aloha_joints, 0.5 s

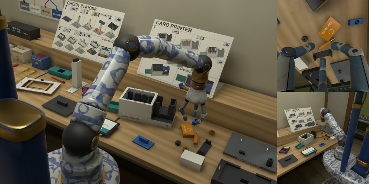R joints -6 44 -47 81 32 69 7, 546 -211 111, -2 -2 -100, 62 -79 0, 44, tips 0 -30 146, 26 15 146, -26 15 147. Torso joints 467. Base. Camera -497 -477 817, 77 40 -50, 49 -87 7
[-0.104, 0.776, -0.825, 1.415, 0.559, 1.206, 0.130, 0.31, 0.000, -0.030, 0.146, 0.026, 0.015, 0.146, -0.026, 0.015, 0.147, 0.467, 0.000, 0.000, 0.000]

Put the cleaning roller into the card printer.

[-0.041, 0.894, -0.868, 1.412, 0.697, 1.156, 0.371, 0.31, 0.000, -0.030, 0.146, 0.027, 0.015, 0.147, -0.026, 0.015, 0.147, 0.467, 0.000, 0.000, 0.000]
